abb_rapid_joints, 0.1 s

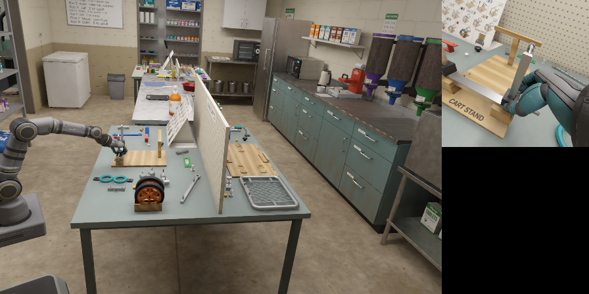R joints -6 15 7 96 -12 23 54, 596 135 85, 21 44 -87, 91 -40 2, 23, tips 13 20 105, 18 56 105, 4 56 106. Torso joints 417. Base. Camera 100 -1481 831, 55 74 -38, 82 -56 8
MoveAbsJ [-6.4,15.3,6.7,95.8,-11.6,22.7,54.4], vmax, fine, tool0;
g_MoveTo 23.0;
Set_thumb [12.7,20.1,104.6];
Set_index [17.8,55.6,105.1];
Set_middle [3.9,55.9,105.7];
Set_torso [416.5];
Set_base [0.0,0.0,0.0];

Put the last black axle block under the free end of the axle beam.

MoveAbsJ [-6.7,15.4,6.4,96.6,-12.1,21.8,55.0], vmax, fine, tool0;
g_MoveTo 8.4;
Set_thumb [13.6,35.1,100.6];
Set_index [17.3,45.9,102.2];
Set_middle [2.9,49.9,103.7];
Set_base [0.1,0.2,0.0];
